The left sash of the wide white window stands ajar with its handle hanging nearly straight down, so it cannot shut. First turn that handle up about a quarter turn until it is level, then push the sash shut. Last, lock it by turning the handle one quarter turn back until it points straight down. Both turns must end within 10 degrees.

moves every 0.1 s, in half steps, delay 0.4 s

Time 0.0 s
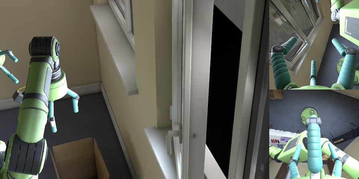C535 R435699500500600500587500450102e429678440 L379713582570522432431495428102e308760604

hold
R514512505500502493500e514506499
R536532511500506483500e538518501
R564556520500510473500e560530503
R587574527501512462500e558532502
R602586534502514456500
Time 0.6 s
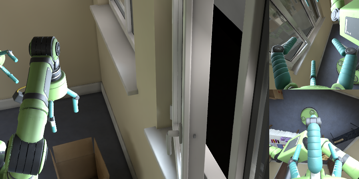C535 R436700500500600500587500450102e429678440 L379713582570522432431496428102e308760604

R608590535502514452500
R608590535500516450500
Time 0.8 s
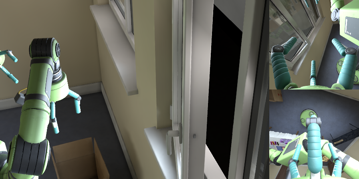C535 R439703501506600500585494448102e433680440 L378713582570522432431496428102e307760604

R607590533502516449500
R607590533502516449500
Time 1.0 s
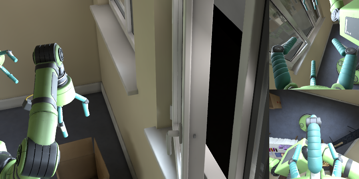C535 R447710503517599499582485445102e438682440 L379713582570522432431495428102e307760604

R608592535502514449500
R608592535500514450500e544508539
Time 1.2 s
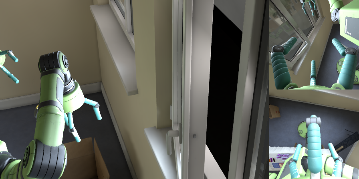C535 R455717506529596498577475442102e440684440 L379713582570522432431495428102e307760604

R608592535500514450500e549508553
R598584532501512454500
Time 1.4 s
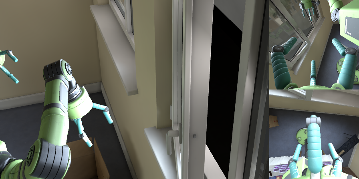C535 R464724508542591496570465438102e442684441 L379713582570522432431496428102e307760604

R582570527503510460500
R560550520503508470500
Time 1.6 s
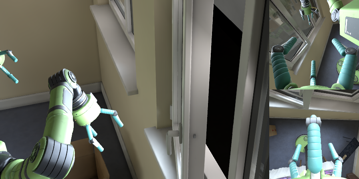C535 R472731511553584494562456435102e445685444 L379713582570522432431496428102e307760604

R537532513503506480500
R519518506
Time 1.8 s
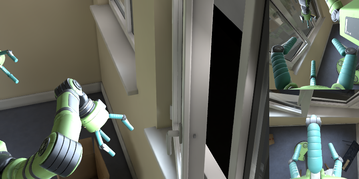C535 R480738513563577491554448433102e449685449 L379713582570522432431495428102e307760604

R508508501501502494500
hold
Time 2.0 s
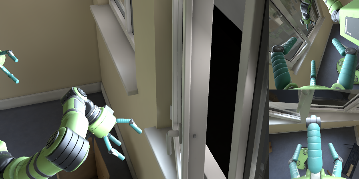C535 R486742515570571490547444432102e451685453 L379713582570522432431495428102e307760604

R503500500499500498500
hold
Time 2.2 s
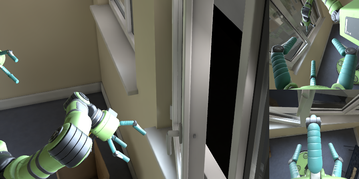C535 R488744516572568490544443431102e452685455 L379713582570522432431495428102e307760604

R500500500
R500500500500500500467
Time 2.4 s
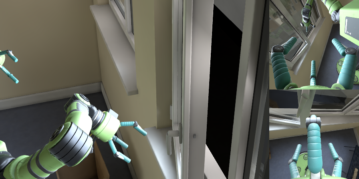C535 R488745516573567489543442431102e452685455 L379713582570522432431495428102e307760604

R508508511500502493500e513504520
R524518529500506483500e528506554
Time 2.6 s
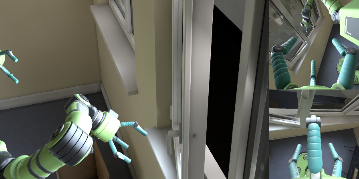C535 R488745516573567489543442431102e452685455 L379713582570522432431495428102e307760604

R542532551500510470500e542510593
R559540566501512462500e550524622
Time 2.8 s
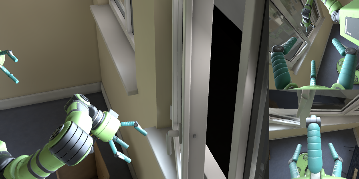C535 R488745516573567489543442431100e452685456 L379713582570522432431495428102e307760604

R567544570501514454500e553538635
R570544565502514452500e542542638
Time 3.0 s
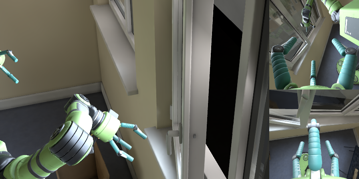C535 R489745517575565488541441431069e454685458 L378713581570522432431496428102e307760604

R569542553500514450500e535552628
R570538540500514450500e532560613
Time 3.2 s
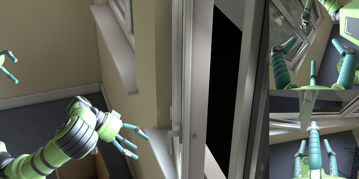C535 R494748521580558486532437429069e457686467 L379713581570522432431496428102e307760604

R571534529502512459500e527560584
R573532518
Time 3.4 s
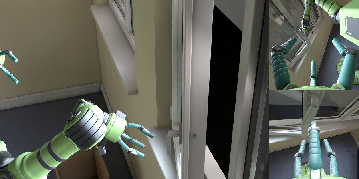C535 R499751527586547482521434428069e461689477 L379713582570522432431495428102e307760604

R567526510
R554518502
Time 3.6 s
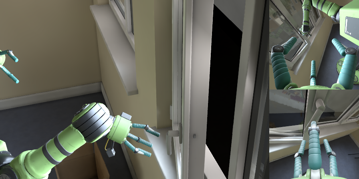C535 R505755530591536478510431428069e464693487 L379713582570522432431495428102e307760604

R536510495
hold
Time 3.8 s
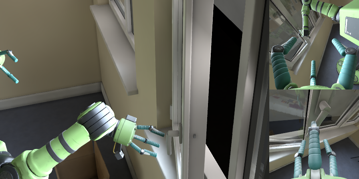C535 R510757532593527475501431428069e466698492 L379713582570522432431495428102e307760604

R508502497
R503500500499500498460
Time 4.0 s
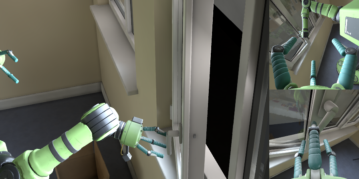C535 R515759532593525475499431427069e467700493 L379713582570522432431495428102e307760604

R501500502499500498460
R500502500500500500460
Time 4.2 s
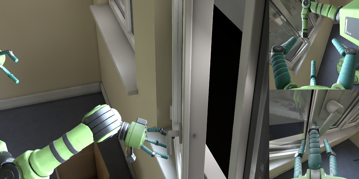C535 R517760532594525475499431427069e467700493 L379713582570522432431495428102e308760604

R500502500500500500460
R499500496500500500473
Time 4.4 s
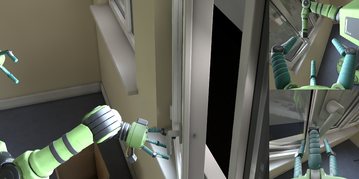C535 R517760532594525475499431427066e467700493 L379713581570522432431496428102e308760604

hold
hold
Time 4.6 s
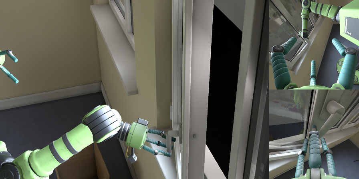C535 R517760532594525475499431427027e467700493 L379713582570522432431495428102e308760604

hold
R499496508516500501500
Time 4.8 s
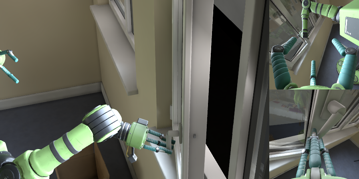C535 R517760532594525475499431427026e467700493 L379713582570522432431495428102e308760604

R499490518531500502500
R500486530548500502500
R500480540563500501500
R498474548569500499500
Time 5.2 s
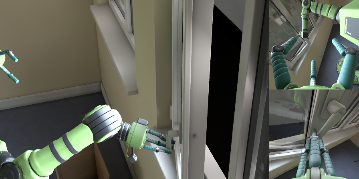C535 R517760532594525476499431427026e468700493 L379713582570522432431495428102e308760604

R499468553570500498500e511508464
R499464553572500496500e513510460
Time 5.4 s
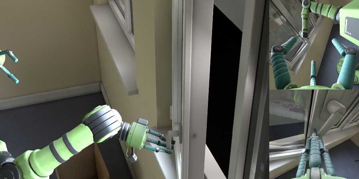C535 R517760532594526476500434425026e468700492 L379713581570522432431496428102e308760604

R498460551572500496500e513512460
R498456548572500496500
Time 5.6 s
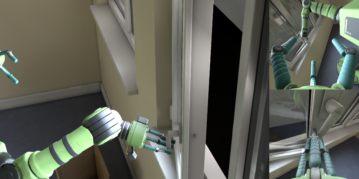C535 R517759534593530480500444417028e468700490 L379713580570523432431496428102e308760604

R499452546572500496500
R498450541572500496500
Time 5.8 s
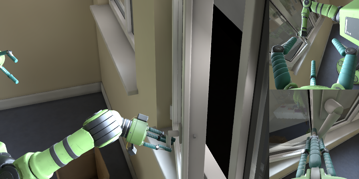C535 R517758536593533483499456410028e469701487 L379713581570523432431496428102e308760604

R499446538572500496500
R499444533572500496500
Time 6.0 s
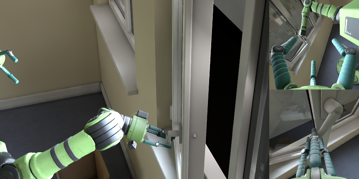C535 R518756539593535488499470405028e470702485 L379713581570523432431496428102e307760604

R499442528572500496500
R498440524572500496500
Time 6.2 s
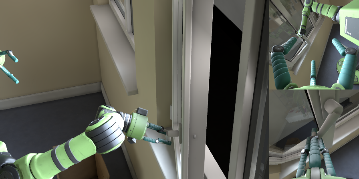C535 R518754541593536493499484401028e470703482 L379713581570523432431496428102e307760604

R497438520572500496500
R496436515572502496500
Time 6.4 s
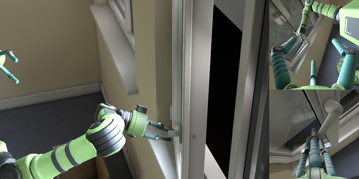C535 R518752543593537499499499400028e471703479 L379713581570523432431495428102e307760604

R497436510573502498500e510534450
R496436505573502498500
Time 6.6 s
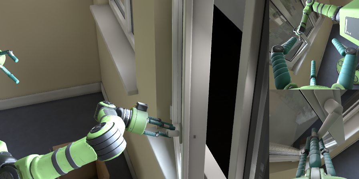C535 R518749544593537504499513401028e471704476 L379713581570523432431495428102e307760604

R501438502570502498500
R520448497555496497500
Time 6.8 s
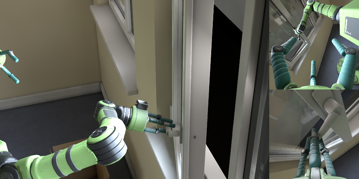C535 R518746546593536509499528404028e472706473 L379713582570522432431495428102e307760604

R545462497538490497500
R573478498515482496500
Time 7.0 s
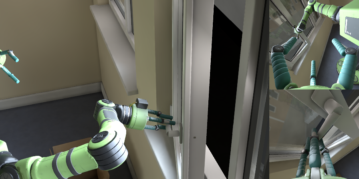C535 R518743546593534515499542409028e473708469 L379713582570522432431495428102e307760604

R593488501499478496500
R605496507488474494500
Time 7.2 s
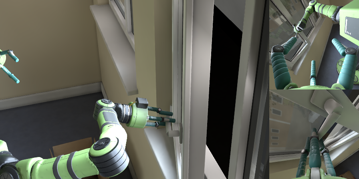C535 R518740547593532519499555416028e473711466 L379713582570522432431495428102e308760604

R607500510484474492500
R591500512487478492500
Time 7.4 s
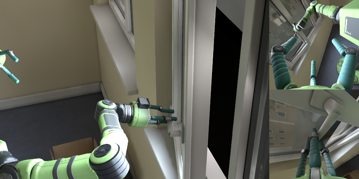C535 R521739546592530524501560420028e474715462 L379713582570522432431495428102e307760604

R573500511492482496500
R549500509499488498500
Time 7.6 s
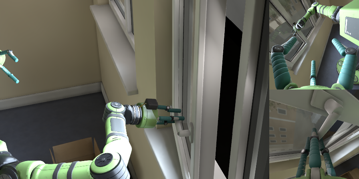C535 R529739546590531531507560420028e474718459 L379713581570523432431495428102e307760604

R535500507500492500500
hold
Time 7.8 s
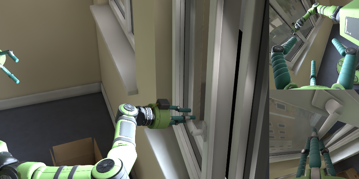C535 R538739547588531536515556418027e474719458 L379713581570523432431495428102e307760604

hold
R510500503502500499500
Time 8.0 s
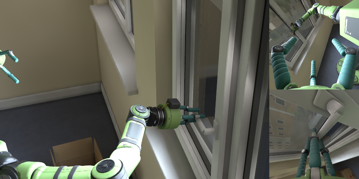C535 R544739548586531540519553418026e474719458 L379713582570522432431495428102e307760604

hold
hold
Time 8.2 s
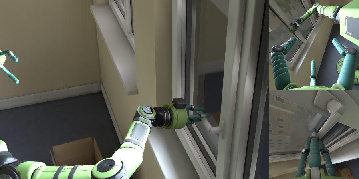C535 R546739548585531542521553418026e474719459 L379713582570522432431495428102e307760604

hold
R511512502486500495500
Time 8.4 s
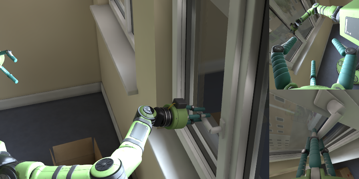C535 R546739548585531542521553418026e474719459 L378713582570522432431496428102e307760604

R511524502470500490500e501488519
R510536500455500486500
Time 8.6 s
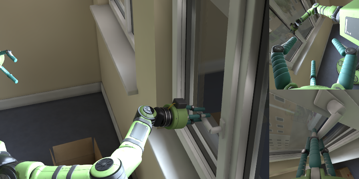C535 R546739548585531542522553418026e474719459 L378713581570522432431496428102e307760604

R512548496443500483500
R512560493433498483500
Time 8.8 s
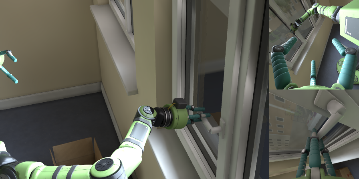C535 R546739548585531542522553418026e474718459 L378713581570522432431496428102e307760604

R513572490425498483500
R515574484424500484500
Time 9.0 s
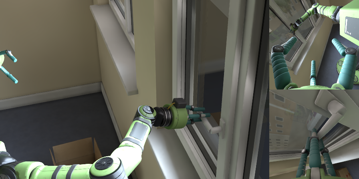C535 R546739548586530540523548415026e474718460 L378713581570522432431496428102e307760604

R517572480424500484500
R518570474425500486500
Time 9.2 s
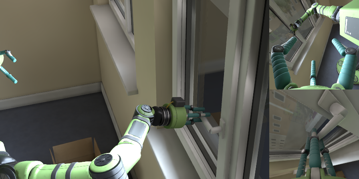C535 R546740548588530537524538411027e474716462 L377713581570522432431496428102e307760604

R520568470425500486500
R521564465425502486500
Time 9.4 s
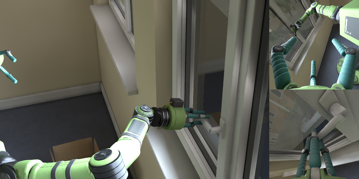C535 R546743548589532532525523406027e474714465 L377713582570522432431496428102e307760604

R521562462425502486500
R523558458425502486500
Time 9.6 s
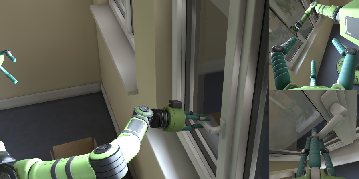C535 R547746547591532527526508404027e474712467 L377713582570522432431496428102e307760604

R524556452424502484500e497488542
R525552449425504483500
